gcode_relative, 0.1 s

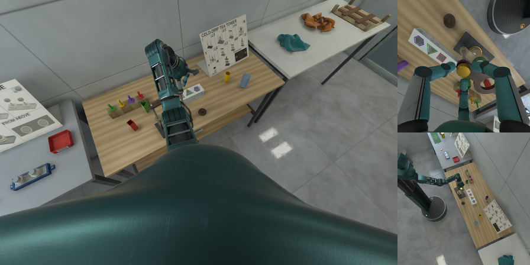R 622 133 293, 0 0 -100, -73 69 0, 38, tips 0 -28 152, 23 13 153, -23 14 153. Base. Camera 91 4 883, 43 2 -90, 6 -100 0

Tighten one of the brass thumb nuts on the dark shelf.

G91 G1 X0.5 Y-0.1 Z0.0 A0.0 B0.3 C11.4 S38.6
